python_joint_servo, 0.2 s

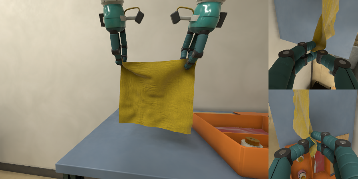R joints 110 59 -72 98 92 -80 64, 538 -110 302, 43 14 -89, 90 -2 43, 0, tips 0 -5 144, 12 4 146, -12 4 146. L joints 142 54 -114 96 -72 62 -117, 541 109 322, 48 0 -87, -87 0 -48, 0, tips 0 4 145, 12 -3 148, -12 -1 146. Torso joints 483. Base. Head 8 4. Camera 199 13 245, 99 14 -7, 14 -99 0
right.servo_j([1.911, 1.038, -1.257, 1.708, 1.599, -1.400, 1.118])
right.gripper.move(0.000)
right.move_thumb(0.000, -0.005, 0.144)
right.move_index(0.012, 0.004, 0.146)
right.move_middle(-0.012, 0.004, 0.146)
left.servo_j([2.473, 0.939, -1.996, 1.678, -1.257, 1.081, -2.043])
left.gripper.move(0.000)
left.move_thumb(0.000, 0.004, 0.145)
left.move_index(0.012, -0.003, 0.148)
left.move_middle(-0.012, -0.001, 0.146)
torso.move(0.483)
base.move(0.000, 0.000, 0.000)
head.move(0.140, 0.072)

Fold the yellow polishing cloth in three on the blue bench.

right.servo_j([1.939, 1.016, -1.282, 1.702, 1.564, -1.443, 1.137])
right.move_thumb(0.000, 0.009, 0.137)
right.move_index(0.012, -0.007, 0.141)
right.move_middle(-0.012, -0.007, 0.141)
left.servo_j([2.462, 0.934, -1.999, 1.683, -1.262, 1.075, -2.027])
left.move_thumb(0.000, -0.013, 0.135)
left.move_index(0.012, 0.014, 0.139)
left.move_middle(-0.012, 0.012, 0.140)
